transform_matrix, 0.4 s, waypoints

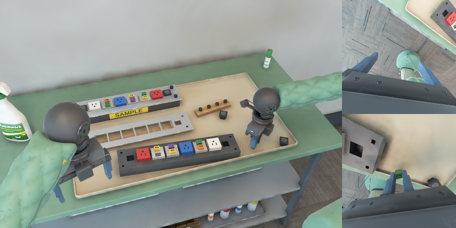R 562 -287 51, 0 0 -100, 27 -96 0, 19. L 545 344 313, 0 0 -100, 0 -100 0, 110. Camera 52 432 1004, 59 -40 -70, -55 -83 1
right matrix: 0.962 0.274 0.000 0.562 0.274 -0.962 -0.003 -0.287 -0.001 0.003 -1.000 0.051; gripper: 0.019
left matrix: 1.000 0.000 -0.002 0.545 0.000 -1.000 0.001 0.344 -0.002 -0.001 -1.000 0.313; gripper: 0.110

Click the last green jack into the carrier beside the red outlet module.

right matrix: 0.981 0.196 0.001 0.580 0.196 -0.981 0.000 -0.246 0.001 0.001 -1.000 0.119; gripper: 0.008
left matrix: 1.000 0.001 -0.001 0.544 0.001 -1.000 0.001 0.344 -0.001 -0.001 -1.000 0.314
